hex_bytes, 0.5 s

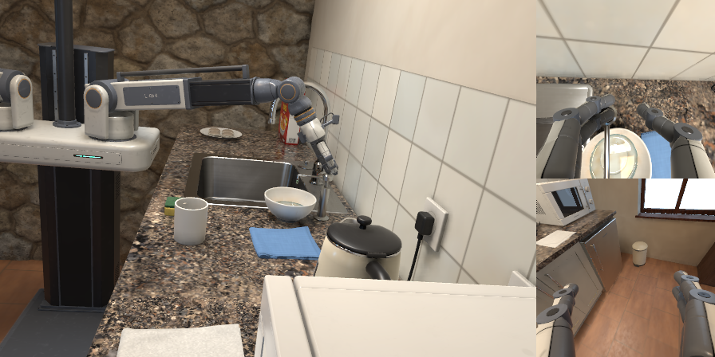R -761 334 785, 43 50 -75, -87 3 -48, 126, tips 0 -75 146, 12 74 147, -12 74 147. L 219 347 1189, 57 81 -12, 0 -15 -99, 30, tips 0 24 145, 12 -22 147, -12 -23 147. Camera 511, 4 32 95, 99 -11 0

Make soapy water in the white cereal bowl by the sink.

7FE8047F77FF8008000008008008008008008008008008007777D18C8800800801C368008008008008008008008117F8
